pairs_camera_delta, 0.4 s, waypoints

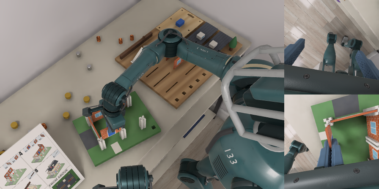R -116 124 1071, -14 60 79, -49 -73 47, 3. L -20 299 820, 0 54 84, 18 -83 53, 110. Base. Camera 1114, 0 -54 -84

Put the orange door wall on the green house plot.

R: position x=+0 y=+18 z=+28 grip=-3 | base forward=+0 left=+0 turn_left=+0.0
